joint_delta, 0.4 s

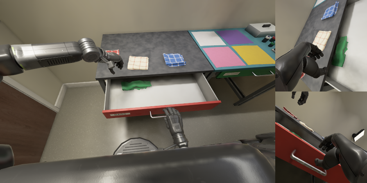R joints 14 57 -96 125 -75 -84 111, 272 -189 827, 71 3 -71, 70 4 71, 38, tips 15 21 124, 21 74 125, 4 74 125, -12 74 122, -28 76 109. L joints 95 37 -107 98 71 -41 27, 527 78 964, 8 3 -100, -71 70 -3, 38, tips 15 -21 124, 21 -73 126, 4 -73 125, -12 -74 122, -28 -76 110. Torso joints 334. Base. Head -5 56. Camera 69 -7 1413, 55 -5 -84, -9 -100 0

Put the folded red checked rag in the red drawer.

R615603521633680655394501t500500500i500500500m500500500r500500500l500500500 L500500500500500500500501t500500500i500500500m500501500r500500500l500500500 B500500500 E501500
